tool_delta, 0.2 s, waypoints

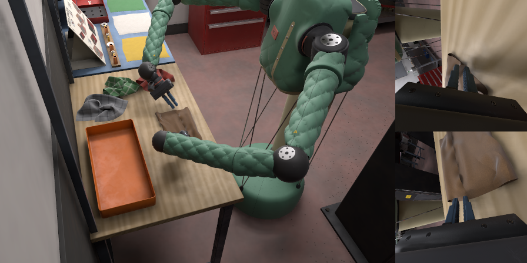R -57 1132 1272, 64 63 -44, -76 60 -25, 11. L 21 1134 1020, 50 66 56, -68 70 -22, 11. Base. Camera 2011, 4 72 70, 100 -5 0

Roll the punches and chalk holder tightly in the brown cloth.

R494503493495498496500 L507502493493499503500 B500500500
